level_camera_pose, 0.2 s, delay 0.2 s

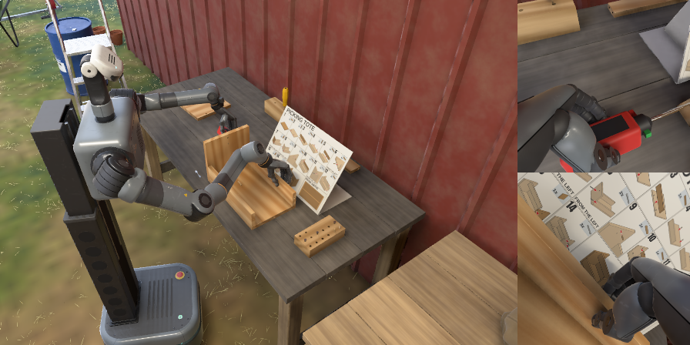R 71 1192 1311, 15 96 -22, 82 0 57, 11, tips 16 33 123, 25 61 125, 6 61 124, -14 61 121. L -171 1198 1673, -9 80 -60, -75 -45 -49, 35, tips 18 -21 123, 26 -73 125, 6 -72 126, -15 -72 121. Base. Camera 2048, -1 66 76, 100 1 0
R518798578515596478582500557011t500500500i500500500m500500500r500500500 L457800668491580440425455451035t500500500i500500500m500500500r500500500 B500500500

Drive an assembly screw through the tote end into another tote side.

R517798579515596479582499557000t510549468i497468483m500485492r501489495 L458799667492580441424457451020t505449474i498532488m501521491r497505499
